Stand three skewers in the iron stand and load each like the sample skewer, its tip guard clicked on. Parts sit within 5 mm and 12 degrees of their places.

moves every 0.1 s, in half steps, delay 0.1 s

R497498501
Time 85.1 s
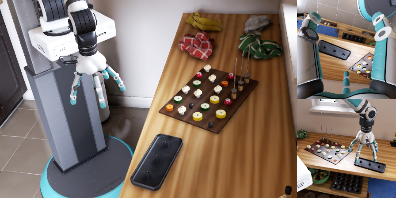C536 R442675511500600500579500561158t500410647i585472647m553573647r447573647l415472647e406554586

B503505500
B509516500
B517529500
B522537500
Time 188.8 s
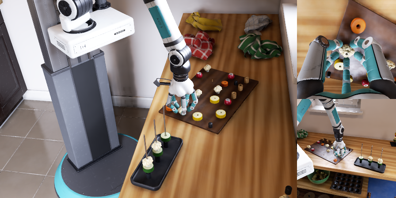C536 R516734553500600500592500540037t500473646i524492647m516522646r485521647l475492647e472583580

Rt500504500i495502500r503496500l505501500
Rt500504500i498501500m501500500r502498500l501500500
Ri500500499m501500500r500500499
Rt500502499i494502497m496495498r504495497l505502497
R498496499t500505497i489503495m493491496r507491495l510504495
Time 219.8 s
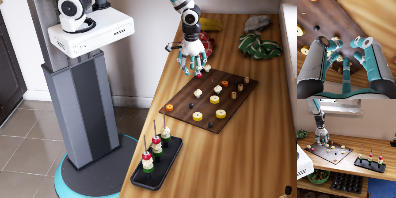C536 R532714596499600500570501571039t500473646i526491647m516522647r484523647l474492647e471571608

R534536593
R529534584
R524532570
R515526543
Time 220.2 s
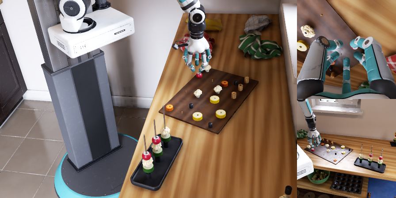C536 R539722615500600499568501574039t500473646i526491647m516522647r484523647l474492647e479578617

R507520520
hold
R497502501
hold
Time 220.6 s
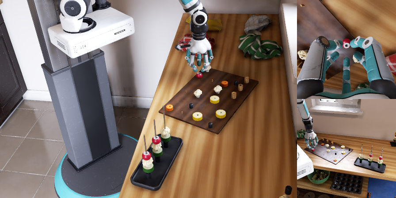C536 R541726619500600500568500574039t500473646i526491647m516522647r484523647l474492647e481580618

hold
R497506501500498500500
R497518501
R498536499
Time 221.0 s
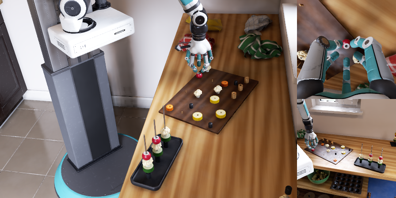C536 R541728620500600500567500574039t500473646i526491647m516522647r484523647l474492647e482582619

R498546499t500501500i498501500m498498500r501498500l502500500
R496540500t500505500i495502500m497495500r503495500l505501500
R497526501m497495500
Rt500505500i495502500m496495500r503495500l505502500
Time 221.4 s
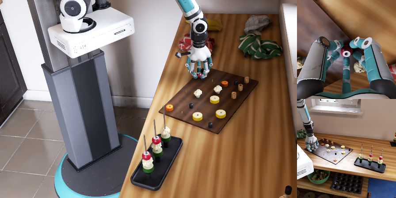C536 R541737619500600500567500574031t500477646i523493647m514519647r486519647l477492647e486588619

R497502501t500505500i494502500m496495500r504495500l505502500
Rt500503501m496495500r504495500l505502500
Rt500499500i494502500m499499499r501499499l501500500
Rt500504498i496501498m496495497r503496497l505502498
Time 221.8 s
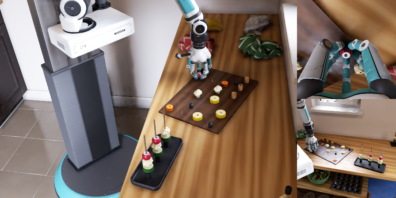C536 R541737620500600500567500574027t500478648i519494648m512517648r487517648l479493648e486588619

R496500499t500507496i492503495m494491494r506492495l509503495
R496498499t500510495i489503493m492489493r508489493l512504493
R498486499t500509496
R496474499r507490494
R492460488i490504494
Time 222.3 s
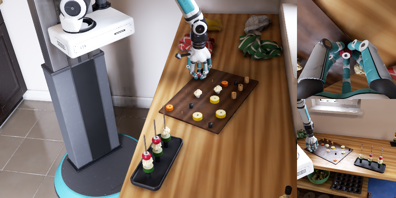C536 R541735619500600500567500574025t500479647i518494647m512516647r488516647l480494647e485586618

R487450473
R478450446
R468456423t500509496i489504494m492489494r507489494l512504494
R460460409
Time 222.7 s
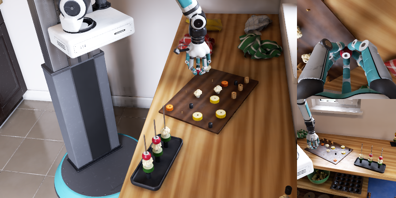C536 R538726611500600500567500574025t500479647i518494646m512516647r488516647l480494647e479578612

R459460407m492489493
R461460407500500500500r507488494
R461460407
R461462407
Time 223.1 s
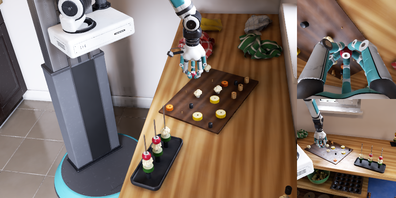C536 R529717588500600501567499574024t500479647i518494646m511516647r488516647l480493647e470571603

R461462407
R460462409
R461460407
R459460407
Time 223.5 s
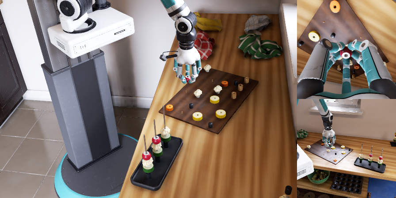C536 R522710570500600501567499574024t500479647i518494646m511516647r488516647l480493647e462567595

R459460407
R461462407
R461460407
R461460407
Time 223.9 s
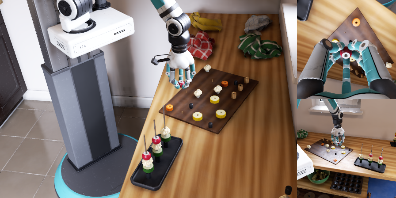C536 R514702550500600501567499574024t500479647i518494646m511516647r488516647l480493647e455565588

R461462407
R461462407
R459460409
R459460409
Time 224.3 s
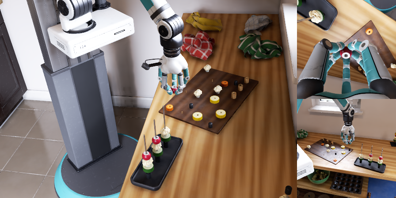C536 R507693530500600501567499574024t500479647i518494646m511516647r488516647l480493647e449564582

R462462410
R465468420
R471476433t500510495i489505494m493489494r506488493l513504494
R479490455
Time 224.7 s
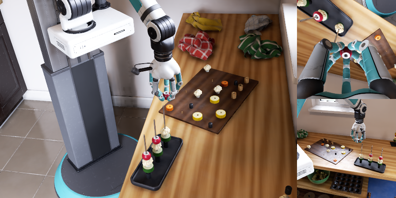C536 R499686511500600501567499574024t500479647i518494646m511516647r488516647l480493647e446566576

R488504476
hold
hold
hold
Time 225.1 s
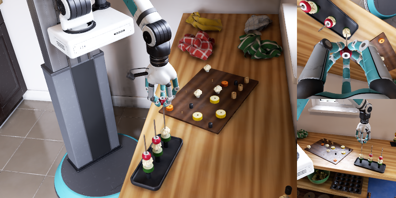C536 R497686506500600500567500574024t500479647i518494646m511516647r488516647l481493647e446567574

R497498501
R497500501
R497508501t500509496i490504495m494490494r506489494l512504494
R499518504
